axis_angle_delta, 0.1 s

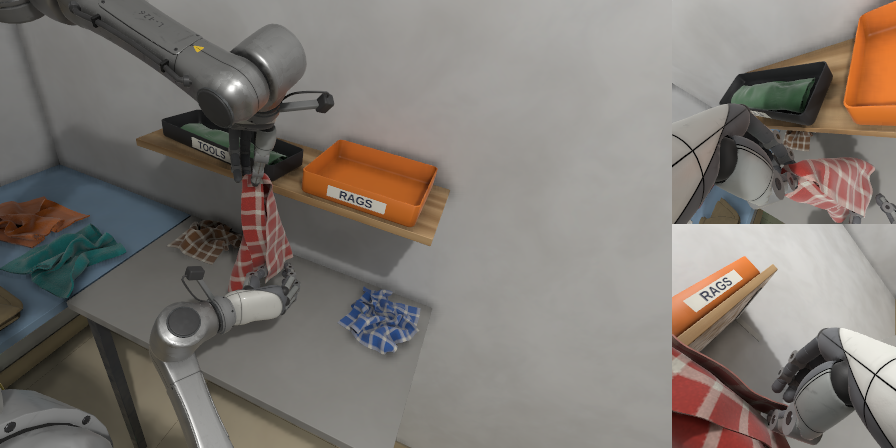R 578 -82 220, 95 25 -17, 26 -97 -1, 17, tips 16 32 134, 25 67 135, 6 65 135, -11 67 131. L 569 -28 424, -9 0 -100, -71 -71 6, 0, tips 18 -45 133, 26 -58 135, 6 -59 136, -11 -53 132. Base. Camera 62 -352 752, 78 25 -57, 38 -91 13

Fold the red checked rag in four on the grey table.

right position: -0.1 0.3 0.0; gripper: 1.0; thumb: 0.1 0.3 0.0; index: 0.0 -0.5 0.0; middle: 0.0 -0.5 0.0; ring: 0.0 -0.4 0.0
left position: 0.0 0.0 0.0; thumb: 0.2 -1.9 -0.8; index: -0.3 1.1 -0.5; middle: 0.0 0.7 -0.3; ring: 0.0 0.0 0.0
